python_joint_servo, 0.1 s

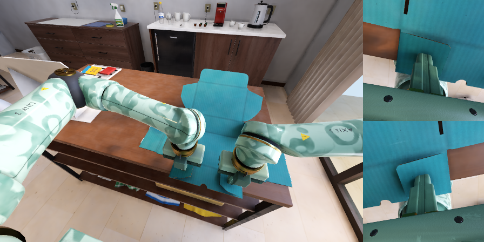R joints 110 27 -110 125 -120 86 -108, 393 -84 25, 1 0 -100, 0 -100 0, 0. L joints 100 27 -99 123 112 -100 127, 394 72 24, 1 1 -100, 0 -100 -1, 0. Torso joints 219. Base. Head 16 46. Camera 198 22 453, 67 19 -72, 28 -96 0
right.servo_j([1.928, 0.478, -1.918, 2.175, -2.103, 1.507, -1.889])
right.gripper.move(0.000)
left.servo_j([1.748, 0.470, -1.731, 2.141, 1.952, -1.745, 2.222])
left.gripper.move(0.000)
torso.move(0.219)
base.move(0.000, 0.000, 0.000)
head.move(0.279, 0.800)

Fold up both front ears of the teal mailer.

right.servo_j([2.021, 0.545, -1.899, 2.294, -2.140, 1.538, -1.844])
right.gripper.move(0.028)
left.servo_j([1.845, 0.527, -1.721, 2.258, 1.955, -1.767, 2.291])
left.gripper.move(0.028)
